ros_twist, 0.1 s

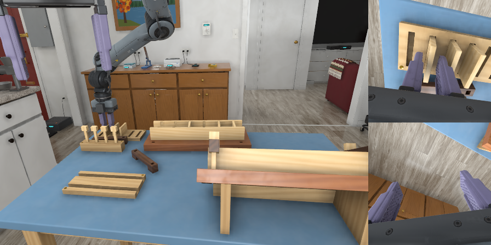R 317 46 1227, 0 0 -100, 0 100 0, 94. L -313 163 888, 1 0 -100, 59 81 0, 24. Base. Camera 680 42 1263, -83 41 -37, 46 89 -5

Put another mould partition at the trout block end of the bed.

right_twist: {linear: {x: 0.000, y: 0.000, z: 0.000}, angular: {x: 0.00, y: 0.00, z: 0.00}}
right_gripper: {position: 0.094}
left_twist: {linear: {x: 0.000, y: 0.000, z: 0.000}, angular: {x: 0.00, y: 0.00, z: 0.00}}
left_gripper: {position: 0.000}
cmd_vel: {linear: {x: 0.000, y: 0.000}, angular: {z: 0.00}}
